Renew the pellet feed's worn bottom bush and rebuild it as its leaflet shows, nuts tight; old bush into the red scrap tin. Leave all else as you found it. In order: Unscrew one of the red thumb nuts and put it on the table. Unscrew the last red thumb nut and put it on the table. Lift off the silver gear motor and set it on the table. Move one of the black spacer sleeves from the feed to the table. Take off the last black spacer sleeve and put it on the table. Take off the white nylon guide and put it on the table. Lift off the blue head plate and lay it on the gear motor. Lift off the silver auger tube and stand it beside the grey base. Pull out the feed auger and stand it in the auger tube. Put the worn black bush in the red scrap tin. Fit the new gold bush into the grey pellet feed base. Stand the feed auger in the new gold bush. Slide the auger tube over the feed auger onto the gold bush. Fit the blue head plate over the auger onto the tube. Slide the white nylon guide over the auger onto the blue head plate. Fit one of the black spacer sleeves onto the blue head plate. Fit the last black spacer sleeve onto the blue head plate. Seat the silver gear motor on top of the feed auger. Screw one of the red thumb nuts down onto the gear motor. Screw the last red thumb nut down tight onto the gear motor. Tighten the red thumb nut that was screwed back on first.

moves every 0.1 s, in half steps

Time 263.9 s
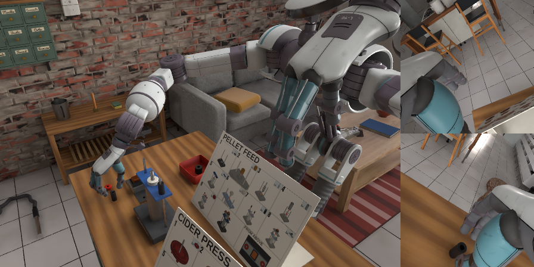C530 R409684467500600500415500447036t521530653i533586654m509586654e466610590 L537554343499600500577501564119t521514652i530370654m506370654e640577367

R502532499
R500522500
hold
R500506500
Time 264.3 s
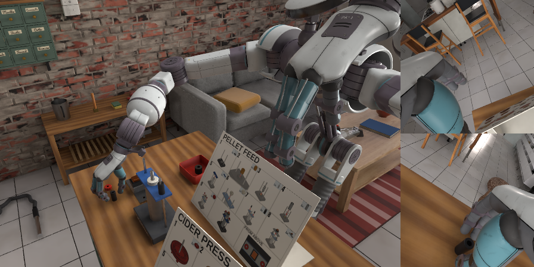C530 R409689467500600500415500447036t521530653i533586654m509586654e466612589 L537554343499600500577501564119t521514652i530370654m506370654e640577367

hold
hold
Rt500505500i500497500m500497500
Rt500506500i500496500m500495500
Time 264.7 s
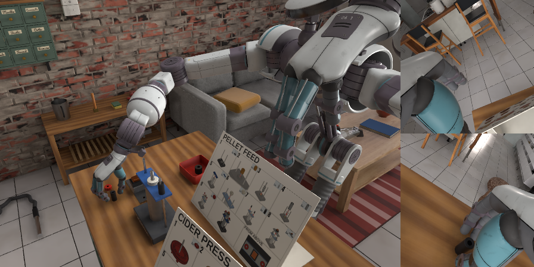C530 R409689467500600500415500447032t521532653i533585654m509585654e466613589 L537554343499600500577501564119t521514652i530370654m506370654e640577367

Rt500506500i500496500
Rt500505500i500496500m500495500
Rt500504500i500496500m500495500
Rt500504500i500496500m500495500
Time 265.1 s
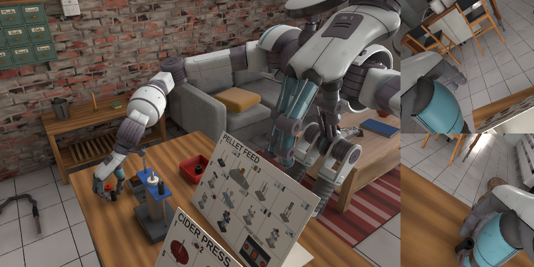C530 R409689467500600500415500447020t521538653i533579654m509578654e466613589 L537554343499600500577501564119t521514652i530370654m506370654e640577367

Rt500505500i500495500m500495500
Rt500505500i500495500m500495500
Rt500505500i500495500m500495500
Rt500500499i500498500m500499500
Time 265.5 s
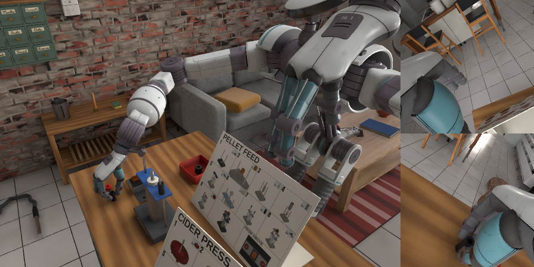C530 R409689467500600500415500447012t521542654i534575655m509574655e466613589 L537554343499600500577501564119t521514652i530370654m506370654e640577367

Rt501506498i500498499m500498499
Rt501511496i499496498m499496497
Rt501515496i499494498m499494497
hold
